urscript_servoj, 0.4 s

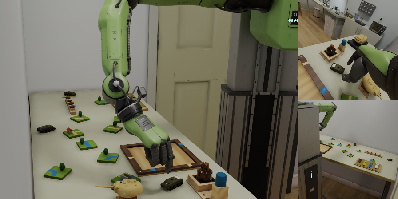R joints -58 94 92 29 69, 316 -414 63, -7 19 -98, 79 61 7, 22, tips 15 21 124, 15 73 126, 6 44 74, -10 40 66. Torso joints 755. Base. Camera 1129 -514 463, -96 8 -27, 8 100 3
servoj([-1.0152, 1.6386, 1.6090, 0.5143, 1.1973])
rq_move(197)
set_thumb([0.015, 0.021, 0.124])
set_index([0.015, 0.073, 0.126])
set_middle([0.006, 0.044, 0.074])
set_ring([-0.010, 0.040, 0.066])
set_torso([0.755])
set_base([0.000, 0.000, 0.0000])

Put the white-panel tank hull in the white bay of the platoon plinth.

servoj([-1.0159, 1.6371, 1.6065, 0.5141, 1.1954])
set_middle([0.006, 0.043, 0.074])
set_base([-0.018, -0.001, 0.0788])
